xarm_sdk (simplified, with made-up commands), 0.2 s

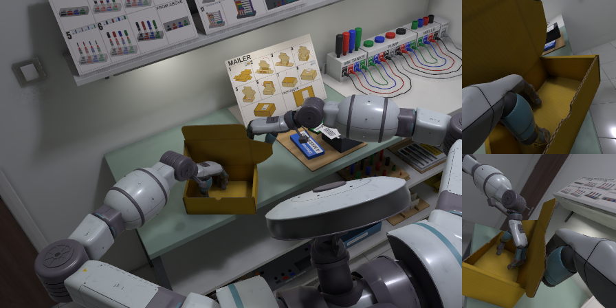R 799 -43 955, 21 36 -91, 46 78 42, 0, tips 20 49 152, 30 63 154, 6 66 154. L 783 118 825, 2 -3 -100, -61 80 -4, 62, tips 22 -15 154, 30 -98 155, 6 -98 155. Base. Camera -269 260 1879, 75 -16 -64, -29 -95 -11
right.set_servo_cartesian([799.3, -43.0, 955.2, 155.1, -0.1, 149.8])
right.set_gripper_position(0)
right.move_thumb(20.1, 49.0, 152.4)
right.move_index(29.8, 63.2, 154.3)
right.move_middle(6.1, 65.6, 154.0)
left.set_servo_cartesian([783.2, 118.4, 824.8, -177.8, -0.3, -142.7])
left.set_gripper_position(446)
left.move_thumb(21.6, -15.3, 153.7)
left.move_index(30.0, -98.0, 154.6)
left.move_middle(6.1, -98.1, 154.6)
base.move(0.0, 0.0, 0.0)

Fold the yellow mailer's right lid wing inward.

right.set_servo_cartesian([799.6, -25.5, 955.4, 154.0, 1.6, 143.2])
right.move_thumb(22.1, 56.0, 150.4)
right.move_index(29.8, 60.2, 152.3)
right.move_middle(6.1, 64.6, 153.0)
left.set_servo_cartesian([784.5, 118.7, 817.6, -177.0, -0.3, -142.6])
left.set_gripper_position(324)
left.move_thumb(21.6, -24.3, 152.7)
left.move_index(30.0, -93.0, 153.6)
left.move_middle(6.1, -95.0, 153.7)
base.move(0.1, -0.1, 0.0)
